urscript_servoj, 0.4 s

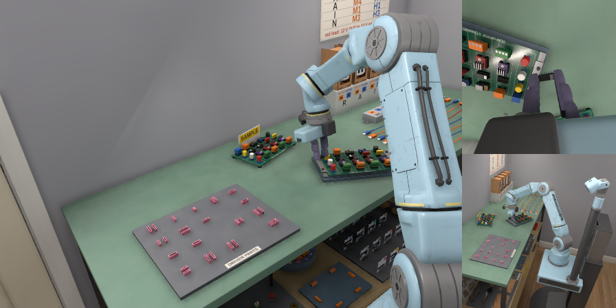R joints 37 32 18 94 -38 80 147, 501 -224 82, -21 0 -98, 5 100 -1, 20. Torso joints 437. Base. Camera -110 469 577, 75 -47 -47, -57 -82 -8
servoj([0.6515, 0.5648, 0.3172, 1.6369, -0.6563, 1.3889, 2.5596])
rq_move(186)
set_torso([0.437])
set_base([0.000, 0.000, 0.0000])

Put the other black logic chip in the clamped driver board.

servoj([0.7053, 0.6699, 0.2001, 1.4474, -0.5751, 1.4727, 2.7444])
rq_move(255)
